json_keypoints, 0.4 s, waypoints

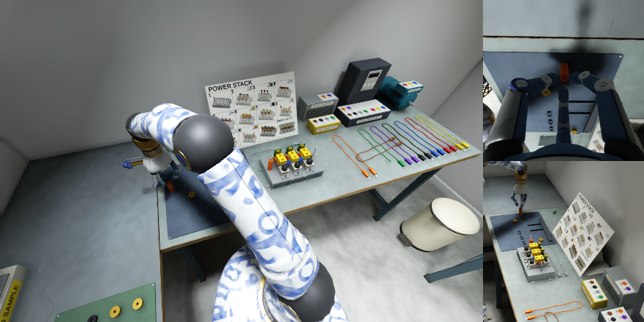R 498 321 82, -1 0 -100, 92 -40 -1, 23, tips 0 -19 146, 17 9 147, -17 10 147. Base. Camera 16 135 690, 64 -13 -76, -20 -98 0
{"arm": {"points": [499.0, 320.6, 202.1, 478.6, 329.6, 82.3, 517.8, 312.6, 81.9], "thumb": [0.0, -19.2, 146.3], "index": [16.8, 9.5, 146.5], "middle": [-16.9, 10.0, 146.7]}, "base": [0.0, 0.0, 0.000]}

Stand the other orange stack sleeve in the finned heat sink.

{"arm": {"points": [500.3, 318.8, 173.1, 478.8, 329.7, 53.2, 522.5, 310.3, 53.1], "thumb": [0.0, -22.2, 146.3], "index": [18.8, 10.5, 146.5], "middle": [-18.9, 11.0, 146.7]}, "base": [-0.1, 0.0, 0.000]}
